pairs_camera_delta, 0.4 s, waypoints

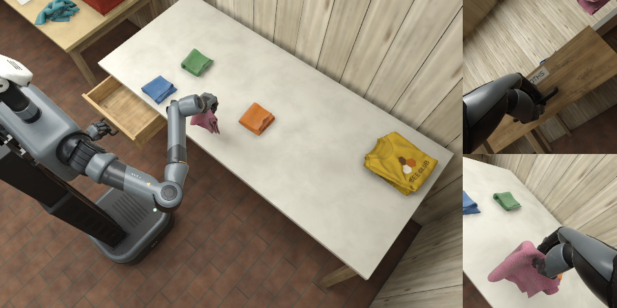R -107 -188 1478, 4 43 90, 44 -82 37, 2, tips 23 43 121, 25 64 126, 6 59 125, -13 53 121. L -656 -123 1812, 50 -20 84, -42 79 44, 0, tips 16 -46 121, 24 -56 123, 6 -54 122, -14 -58 121. Base. Camera 2230, -4 -44 -90

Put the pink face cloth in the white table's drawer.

R: position x=+0 y=+1 z=-1 rotation rx=+0.1 ry=+0.0 rz=-0.1 grip=-2 thumb thumb_x=-1 thumb_y=+27 thumb_z=-14 index index_x=-2 index_y=-25 index_z=-10 middle middle_x=+0 middle_y=-11 middle_z=-6 ring ring_x=+0 ring_y=+0 ring_z=+0 | L: position x=-4 y=+3 z=-8 rotation rx=+0.5 ry=+0.2 rz=+0.0 grip=+1 thumb thumb_x=+6 thumb_y=-28 thumb_z=-16 index index_x=-2 index_y=+17 index_z=-8 middle middle_x=+0 middle_y=+6 middle_z=-3 ring ring_x=+0 ring_y=+4 ring_z=-1 | base forward=+0 left=+0 turn_left=+0.0
